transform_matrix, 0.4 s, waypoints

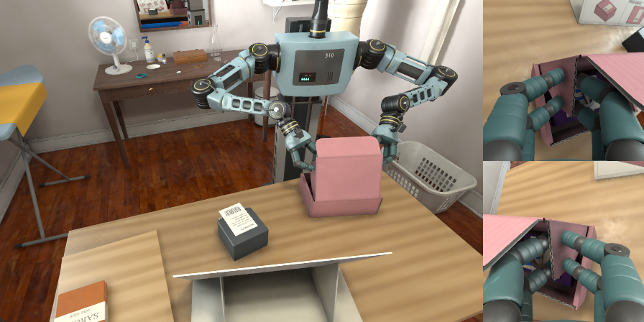R 520 -104 941, 63 43 -64, 25 -90 -35, 0, tips 19 -9 129, 19 4 126, -19 5 127, -19 -8 128. L 518 111 942, 64 -42 -65, -24 -91 35, 0, tips 19 7 131, 19 -6 129, -19 -6 130, -19 7 131. Base. Camera 1245 -376 1520, -80 4 -60, 6 100 -2
right matrix: 0.733 0.247 0.634 0.520 -0.066 -0.902 0.428 -0.104 0.678 -0.355 -0.644 0.941; gripper: 0.000; thumb: 0.019 -0.009 0.129; index: 0.019 0.004 0.126; middle: -0.019 0.005 0.127; ring: -0.019 -0.008 0.128
left matrix: 0.730 -0.243 0.638 0.518 0.063 -0.907 -0.417 0.111 0.680 0.345 -0.647 0.942; gripper: 0.000; thumb: 0.019 0.007 0.131; index: 0.019 -0.006 0.129; middle: -0.019 -0.006 0.130; ring: -0.019 0.007 0.131
base: 0.000 0.000 0.000

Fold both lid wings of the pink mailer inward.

right matrix: 0.446 0.380 0.810 0.494 -0.044 -0.895 0.444 -0.104 0.894 -0.234 -0.382 0.908; thumb: 0.019 0.006 0.121; index: 0.019 -0.012 0.117; middle: -0.019 -0.014 0.115; ring: -0.019 0.016 0.112
left matrix: 0.448 -0.372 0.813 0.493 0.044 -0.899 -0.435 0.110 0.893 0.230 -0.386 0.910; thumb: 0.019 -0.015 0.118; index: 0.019 0.021 0.112; middle: -0.019 0.022 0.112; ring: -0.019 -0.023 0.110
